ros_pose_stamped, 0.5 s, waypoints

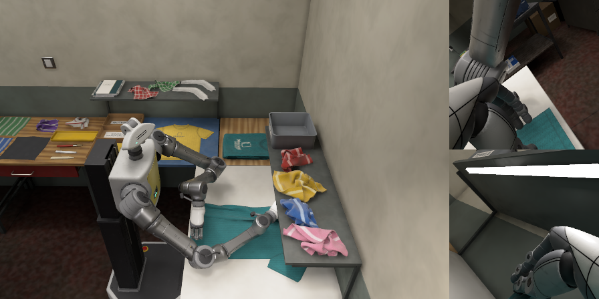R 810 17 123, 55 55 -63, 44 45 78, 0, tips 18 46 135, 27 54 136, 7 55 136, -11 52 132. L 338 -164 102, 0 0 -100, -1 100 0, 30, tips 15 -28 134, 25 -74 135, 7 -74 135, -11 -74 132. Base. Camera 502 -1286 1485, -1 80 -61, 100 2 0
right_pose: {position: {x: 0.8095, y: 0.0171, z: 0.1229}, orientation: {x: 0.343, y: 0.835, z: 0.399, w: 0.163}}
right_gripper: {position: 0.0000}
right_thumb: {thumb_x: 0.0177, thumb_y: 0.0460, thumb_z: 0.1351}
right_index: {index_x: 0.0270, index_y: 0.0538, index_z: 0.1357}
right_middle: {middle_x: 0.0066, middle_y: 0.0553, middle_z: 0.1362}
right_ring: {ring_x: -0.0110, ring_y: 0.0518, ring_z: 0.1317}
left_pose: {position: {x: 0.3376, y: -0.1639, z: 0.1024}, orientation: {x: -0.006, y: 1.000, z: 0.002, w: 0.001}}
left_gripper: {position: 0.0300}
left_thumb: {thumb_x: 0.0148, thumb_y: -0.0276, thumb_z: 0.1339}
left_index: {index_x: 0.0249, index_y: -0.0739, index_z: 0.1352}
left_middle: {middle_x: 0.0066, middle_y: -0.0736, middle_z: 0.1349}
left_ring: {ring_x: -0.0112, ring_y: -0.0744, ring_z: 0.1316}
base: {forward: 0.0000, left: 0.0000, turn_left: 0.000}

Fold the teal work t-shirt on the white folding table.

right_pose: {position: {x: 0.8056, y: 0.0619, z: 0.1462}, orientation: {x: 0.335, y: 0.818, z: 0.433, w: 0.178}}
right_gripper: {position: 0.0004}
right_thumb: {thumb_x: 0.0223, thumb_y: 0.0806, thumb_z: 0.1172}
right_index: {index_x: 0.0198, index_y: 0.0340, index_z: 0.1266}
right_middle: {middle_x: 0.0055, middle_y: 0.0429, middle_z: 0.1297}
right_ring: {ring_x: -0.0110, ring_y: 0.0522, ring_z: 0.1317}
left_pose: {position: {x: 0.3376, y: -0.1634, z: 0.1025}, orientation: {x: -0.006, y: 1.000, z: 0.002, w: 0.001}}
left_gripper: {position: 0.0299}
left_thumb: {thumb_x: 0.0151, thumb_y: -0.0272, thumb_z: 0.1339}
left_middle: {middle_x: 0.0061, middle_y: -0.0742, middle_z: 0.1349}
left_ring: {ring_x: -0.0112, ring_y: -0.0743, ring_z: 0.1317}
base: {forward: 0.0001, left: 0.0001, turn_left: 0.000}
